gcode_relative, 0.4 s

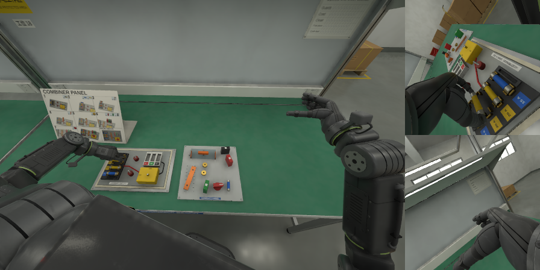R 539 -107 1282, 42 87 -26, 91 -41 9, 81, tips 13 -10 103, 18 89 104, 3 90 105, -11 90 102, -24 88 86. L 304 572 908, 20 16 -97, -33 94 9, 31, tips 13 -8 105, 13 -67 105, 5 -38 53, -9 -35 47, -18 -35 43. Base. Camera 124 30 1548, 59 23 -77, 37 -93 0

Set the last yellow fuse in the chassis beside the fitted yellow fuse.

T2 G91 G1 X0.1 Y-2.1 Z-6.4 A-0.1 B0.0 C0.1 S16.4
